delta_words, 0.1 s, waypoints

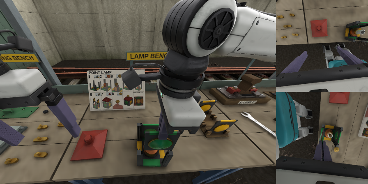R 73 265 144, 1 100 1, 0 -1 100, 3. L -233 229 121, 0 100 0, 99 0 15, 128. Base. Head -9 37. Camera 544, 0 61 80, 100 0 0

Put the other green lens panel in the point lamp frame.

R left 6 near 3 tipaway 0 close 3 L right 0 B499500500 E496501
